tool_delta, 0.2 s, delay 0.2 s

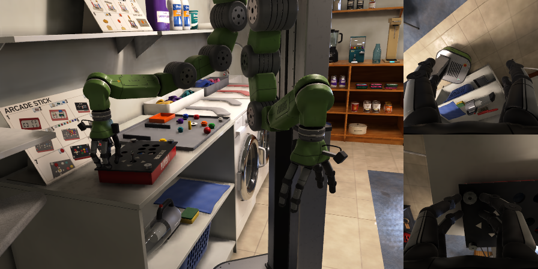R -335 404 1053, -1 100 0, 22 0 97, 32, tips 19 -24 146, 18 24 147, -18 24 147, -18 -24 147. L 248 402 758, 0 100 0, -81 0 -58, 126, tips 18 74 147, 18 -74 147, -18 -74 147, -18 74 147. Base. Camera 477, -1 29 96, 100 5 0

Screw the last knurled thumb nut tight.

R507514500500499401499t500499500i500500500m500500500r500500500 L500500500500500500500 B500500500
